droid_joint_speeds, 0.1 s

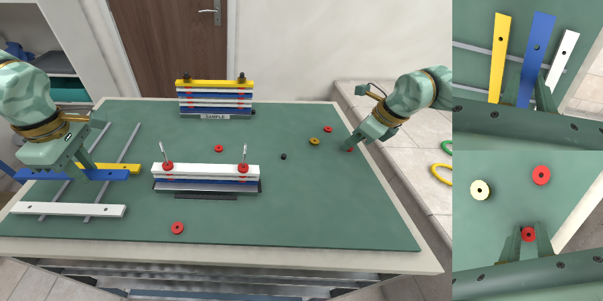R joints 119 64 -123 92 -97 68 -35, 553 -387 29, 23 17 -96, 63 -77 1, 23. L joints 94 61 -77 116 -131 120 -80, 451 283 85, 1 0 -100, -100 8 -1, 24. Torso joints 270. Base. Head -4 46. Camera 174 -5 425, 69 -5 -73, -7 -100 0

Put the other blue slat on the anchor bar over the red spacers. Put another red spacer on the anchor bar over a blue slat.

[0.00, 0.00, 0.00, 0.00, 0.00, 0.00, 0.00, 0.84, 0.58, -0.23, 0.01, -0.12, 0.13, 0.58, -0.20, 0.87, 0.000, 0.000, 0.000, 0.00, 0.00, 0.00]
